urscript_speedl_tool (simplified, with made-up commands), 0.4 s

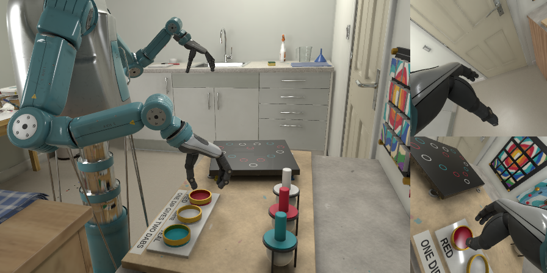R -10 356 699, 0 100 0, 99 0 17, 49, tips 15 15 124, 21 79 126, 4 79 126. L -30 163 1463, 0 100 0, -98 0 -18, 96, tips 15 12 123, 21 -106 124, 4 -106 125. Base. Camera 432, -1 32 95, 100 4 0

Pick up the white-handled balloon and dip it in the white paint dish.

right: speedl(in_tool([-0.068, 0.168, -0.110, 0.00, -0.01, 0.07]), a=5)
right: rq_move(164)
right: set_thumb([0.000, 0.002, 0.000])
right: set_index([0.000, -0.010, 0.000])
right: set_middle([0.000, -0.010, 0.000])
left: speedl(in_tool([0.000, 0.000, 0.000, 0.00, 0.00, 0.00]), a=5)
left: rq_move(0)
left: set_thumb([0.000, 0.000, 0.000])
left: set_index([0.000, 0.000, 0.000])
left: set_middle([0.000, 0.000, 0.000])
set_base([0.000, 0.000, 0.000])
